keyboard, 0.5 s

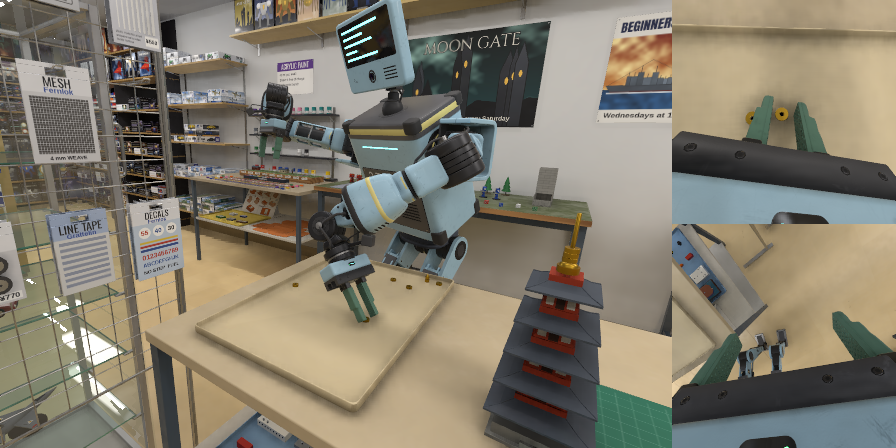R -238 72 1241, -14 98 -11, -58 1 81, 110. L 75 363 655, 43 77 -48, -75 0 -67, 27. Base. Camera 386, 1 25 97, 100 -3 0

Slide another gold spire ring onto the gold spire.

L> r1 x27
